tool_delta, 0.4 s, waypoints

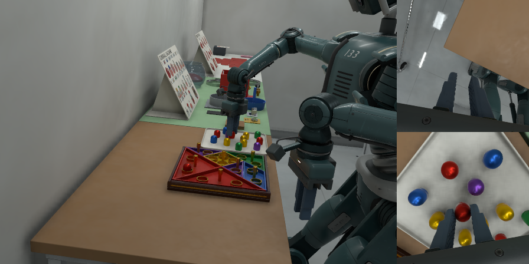R 162 474 1445, 0 100 0, 62 0 79, 24. L 241 395 731, 1 100 0, -13 0 99, 20. Base. Camera 517, 2 32 95, 100 -8 0

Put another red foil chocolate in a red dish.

R492435453500500500498 L500499500 B500500500
